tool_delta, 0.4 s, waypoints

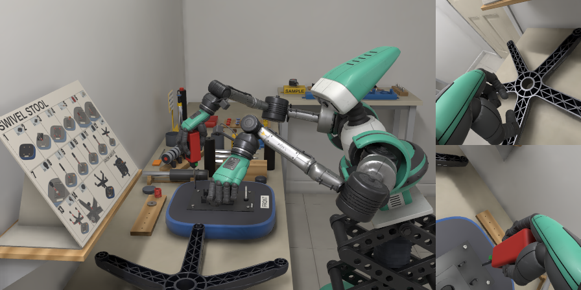R -92 523 1496, 1 100 0, -94 1 -34, 34, tips 3 22 123, 23 69 125, 6 74 126, -15 73 122, -28 68 109. L 1 544 1109, -6 100 2, 59 2 81, 11, tips 18 -29 106, 17 -65 108, 7 -43 74, -10 -40 66, -21 -39 59. Base. Camera 777, -1 32 95, 100 2 0

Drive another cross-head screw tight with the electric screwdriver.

R562529504499499521485t511545480i497476491m499483494r503492498l500500500 L500500500500500500499t500499501i500500500m499500499r500500500l500500500 B500500500
